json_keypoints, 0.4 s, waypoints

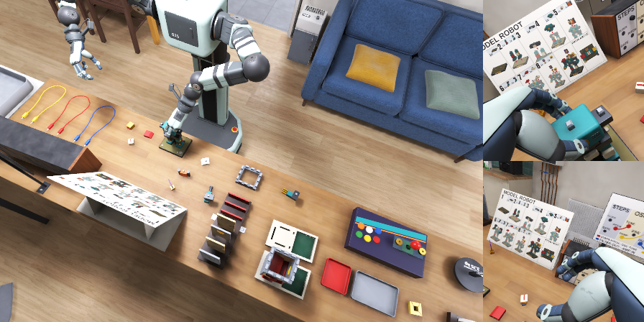R 451 -217 319, -1 58 -82, 100 0 -1, 45, tips 13 10 104, 20 68 105, 5 68 105, -8 34 55. L 463 98 157, 2 -37 -93, -100 -5 0, 34, tips 14 -15 105, 21 -61 106, 5 -62 104, -8 -36 47. Base. Camera 965 581 1154, -43 -13 -89, -40 92 6
{"right": {"points": [452.0, -286.7, 417.3, 418.1, -217.4, 319.7, 483.3, -217.3, 318.9], "thumb": [13.2, 9.9, 104.2], "index": [19.6, 67.8, 105.0], "middle": [5.0, 67.7, 104.9], "ring": [-8.2, 33.5, 55.3]}, "left": {"points": [460.2, 142.0, 269.1, 435.9, 96.7, 157.3, 490.3, 99.6, 157.6], "thumb": [13.8, -14.6, 104.5], "index": [21.0, -61.0, 105.5], "middle": [5.0, -62.3, 104.3], "ring": [-8.3, -35.9, 47.5]}, "base": [0.0, 0.0, 0.000]}

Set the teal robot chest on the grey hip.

{"right": {"points": [451.8, -286.4, 417.4, 417.8, -217.2, 319.8, 483.3, -217.1, 319.0], "thumb": [13.3, 10.3, 104.1], "middle": [5.0, 67.5, 104.8], "ring": [-8.2, 33.5, 55.4]}, "left": {"points": [460.1, 142.4, 259.6, 443.2, 97.5, 147.8, 482.9, 99.6, 148.0], "thumb": [17.5, -39.6, 97.5], "index": [18.3, -42.1, 100.2], "middle": [4.6, -55.6, 102.3], "ring": [-8.2, -35.1, 48.0]}, "base": [0.0, 0.1, 0.000]}
